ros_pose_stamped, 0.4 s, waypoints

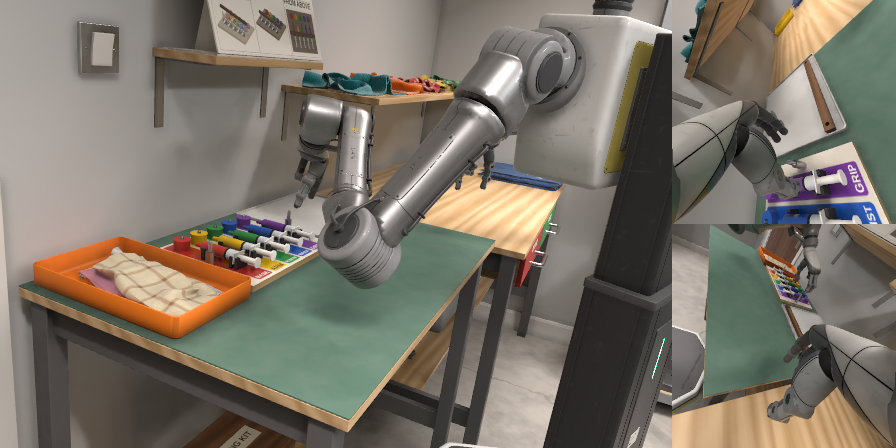R 408 -222 130, 0 0 -100, 34 94 0, 47, tips 12 8 134, 16 94 136, 7 47 81, -11 43 71. L 525 266 111, 22 12 -97, -62 78 -4, 71, tips 11 -7 134, 26 -97 136, 7 -91 136, -11 -43 71. Base. Camera -400 1083 434, 68 -68 -29, -68 -73 11
right_pose: {position: {x: 0.4080, y: -0.2225, z: 0.1298}, orientation: {x: -0.171, y: -0.985, z: -0.001, w: 0.002}}
right_gripper: {position: 0.0465}
right_thumb: {thumb_x: 0.0115, thumb_y: 0.0076, thumb_z: 0.1342}
right_index: {index_x: 0.0163, index_y: 0.0938, index_z: 0.1357}
right_middle: {middle_x: 0.0070, middle_y: 0.0469, middle_z: 0.0805}
right_ring: {ring_x: -0.0106, ring_y: 0.0434, ring_z: 0.0712}
left_pose: {position: {x: 0.5249, y: 0.2665, z: 0.1111}, orientation: {x: -0.330, y: 0.935, z: 0.021, w: 0.128}}
left_gripper: {position: 0.0706}
left_thumb: {thumb_x: 0.0115, thumb_y: -0.0072, thumb_z: 0.1339}
left_index: {index_x: 0.0256, index_y: -0.0966, index_z: 0.1359}
left_middle: {middle_x: 0.0067, middle_y: -0.0914, middle_z: 0.1357}
left_ring: {ring_x: -0.0105, ring_y: -0.0434, ring_z: 0.0713}
base: {forward: 0.0000, left: 0.0000, turn_left: 0.000}

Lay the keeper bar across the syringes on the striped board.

right_thumb: {thumb_x: 0.0117, thumb_y: 0.0075, thumb_z: 0.1342}
right_index: {index_x: 0.0163, index_y: 0.0931, index_z: 0.1357}
right_middle: {middle_x: 0.0066, middle_y: 0.0469, middle_z: 0.0803}
right_ring: {ring_x: -0.0106, ring_y: 0.0431, ring_z: 0.0715}
left_pose: {position: {x: 0.5292, y: 0.2419, z: 0.1103}, orientation: {x: -0.421, y: 0.900, z: 0.020, w: 0.111}}
left_gripper: {position: 0.0397}
left_thumb: {thumb_x: 0.0141, thumb_y: -0.0234, thumb_z: 0.1339}
left_index: {index_x: 0.0256, index_y: -0.0802, index_z: 0.1353}
left_middle: {middle_x: 0.0067, middle_y: -0.0738, middle_z: 0.1351}
left_ring: {ring_x: -0.0108, ring_y: -0.0433, ring_z: 0.0707}
base: {forward: 0.0000, left: -0.0001, turn_left: 0.000}
